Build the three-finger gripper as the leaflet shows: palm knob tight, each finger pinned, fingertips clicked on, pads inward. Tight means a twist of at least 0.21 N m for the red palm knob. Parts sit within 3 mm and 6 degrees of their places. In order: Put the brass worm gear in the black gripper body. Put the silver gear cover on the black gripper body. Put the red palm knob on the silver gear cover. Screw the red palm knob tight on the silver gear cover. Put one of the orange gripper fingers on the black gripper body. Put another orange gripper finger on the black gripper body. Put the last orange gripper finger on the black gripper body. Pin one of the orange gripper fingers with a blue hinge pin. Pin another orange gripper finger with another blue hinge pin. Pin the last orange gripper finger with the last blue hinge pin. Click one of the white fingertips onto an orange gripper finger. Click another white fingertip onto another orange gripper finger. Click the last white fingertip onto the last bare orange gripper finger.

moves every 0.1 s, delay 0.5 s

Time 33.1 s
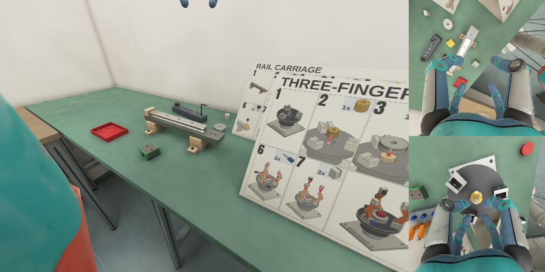C533 R650534256500600501400500502032t500477623i523500623m500523623r477500623e622469189 L497479342500600499574500433066t500540623i540500623m500460623r460500623e428444341 E543533

R480478487 L507530514500486500500
R473470483 L509540519501482500500
R469468481 L510543522501480499500
R468467479 L511545522500479499500
R468466479 L511545522500478500500
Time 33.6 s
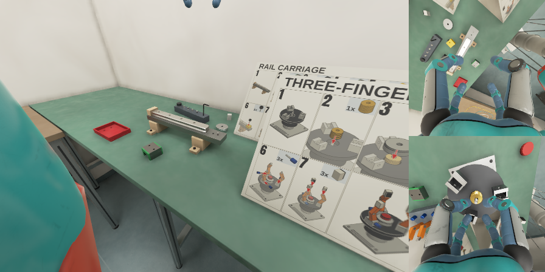C533 R650534254500600501400500503032t500477623i523500623m500523623r477500623e622469187 L499479342500600499573500432066t500540623i540500623m500460623r460500623e429444342 E544533

R468466480 L511546522501479500500
R468466480e495480479 L511545522501479500500
R468466480e494481480 L511545522501479499500
R470467480e493482481 L511545522501479499500
R474472483 L510545522501479500500
